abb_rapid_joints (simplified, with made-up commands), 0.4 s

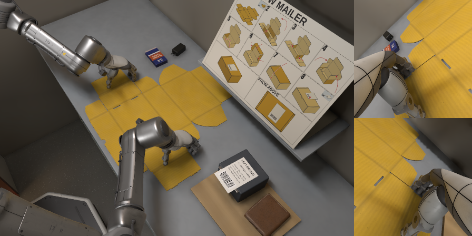R joints 29 39 -56 101 18 -72 62, 605 -203 812, -13 -5 -99, 99 0 -13, 89, tips 10 -1 134, 25 105 135, 6 103 135, -11 104 131. L joints 42 48 -76 102 23 -64 77, 608 208 812, -13 5 -99, -99 1 13, 89, tips 10 1 134, 25 -104 135, 6 -103 135, -11 -104 131. Torso joints 823. Base. Camera 312 -652 1772, 32 49 -81, 82 -57 -2
T_ROB_R: MoveAbsJ [29.1,38.7,-55.6,101.2,18.1,-72.3,61.7], v10, fine, tool0;
T_ROB_R: g_MoveTo 88.9;
T_ROB_R: Set_thumb [10.1,-1.1,134.0];
T_ROB_R: Set_index [25.1,104.8,135.1];
T_ROB_R: Set_middle [6.4,103.1,135.1];
T_ROB_R: Set_ring [-11.2,104.2,131.0];
T_ROB_L: MoveAbsJ [42.1,47.6,-75.8,102.1,23.4,-63.6,77.1], v10, fine, tool0;
T_ROB_L: g_MoveTo 88.8;
T_ROB_L: Set_thumb [10.1,1.2,134.1];
T_ROB_L: Set_index [25.2,-104.3,135.1];
T_ROB_L: Set_middle [6.4,-103.3,135.2];
T_ROB_L: Set_ring [-11.3,-103.6,131.3];
Set_torso [822.6];
Set_base [0.0,0.0,0.0];

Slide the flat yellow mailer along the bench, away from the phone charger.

T_ROB_R: MoveAbsJ [25.2,40.2,-55.9,107.6,15.6,-75.6,64.0], v100, fine, tool0;
T_ROB_R: g_MoveTo 87.7;
T_ROB_R: Set_thumb [10.0,-1.1,133.9];
T_ROB_R: Set_index [25.1,101.9,136.1];
T_ROB_R: Set_middle [6.4,103.0,135.0];
T_ROB_R: Set_ring [-11.3,104.0,131.0];
T_ROB_L: MoveAbsJ [39.8,50.0,-77.1,108.1,20.5,-65.9,79.9], v100, fine, tool0;
T_ROB_L: g_MoveTo 87.8;
T_ROB_L: Set_thumb [9.7,1.2,134.1];
T_ROB_L: Set_index [25.1,-102.0,135.1];
T_ROB_L: Set_middle [6.4,-103.4,136.0];
T_ROB_L: Set_ring [-11.3,-103.4,131.3];
Set_base [0.1,0.0,0.0];
